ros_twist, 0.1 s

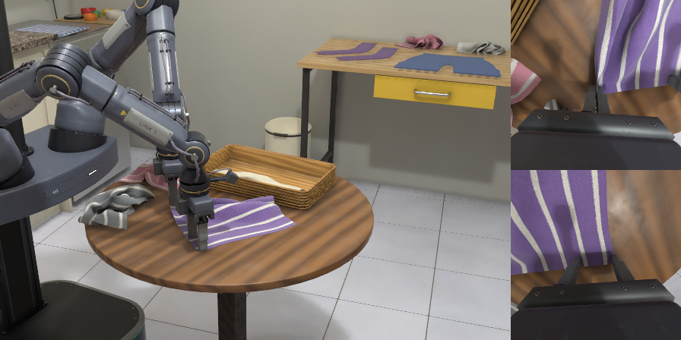R 576 -48 13, 0 0 -100, 79 -62 0, 58. L 430 70 33, 0 0 -100, 64 -77 0, 2. Camera 1275 -1134 731, -42 82 -39, 89 45 0

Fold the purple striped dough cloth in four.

right_twist: {linear: {x: -0.003, y: 0.005, z: 0.001}, angular: {x: -0.01, y: -0.04, z: -0.02}}
right_gripper: {position: 0.049}
left_twist: {linear: {x: 0.000, y: 0.000, z: 0.000}, angular: {x: 0.00, y: 0.00, z: 0.00}}
left_gripper: {position: 0.000}
